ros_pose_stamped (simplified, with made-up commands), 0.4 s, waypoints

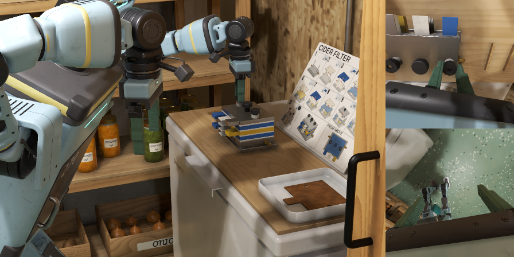R 354 -247 302, 0 0 -100, 0 -100 0, 110. L 452 522 136, 0 0 -100, -29 96 0, 26. Base. Camera 648 -1357 748, -17 92 -35, 98 17 -3
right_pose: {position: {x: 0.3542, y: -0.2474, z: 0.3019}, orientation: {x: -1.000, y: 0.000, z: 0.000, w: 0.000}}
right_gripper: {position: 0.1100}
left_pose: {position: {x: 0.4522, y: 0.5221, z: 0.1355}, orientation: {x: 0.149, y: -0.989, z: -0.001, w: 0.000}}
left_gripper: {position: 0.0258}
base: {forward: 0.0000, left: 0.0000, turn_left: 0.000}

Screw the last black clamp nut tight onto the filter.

right_pose: {position: {x: 0.3544, y: -0.2471, z: 0.3020}, orientation: {x: -1.000, y: 0.000, z: 0.000, w: 0.000}}
left_pose: {position: {x: 0.4523, y: 0.5221, z: 0.1335}, orientation: {x: -0.003, y: -1.000, z: -0.001, w: 0.005}}
left_gripper: {position: 0.0368}
base: {forward: 0.0000, left: 0.0001, turn_left: 0.000}
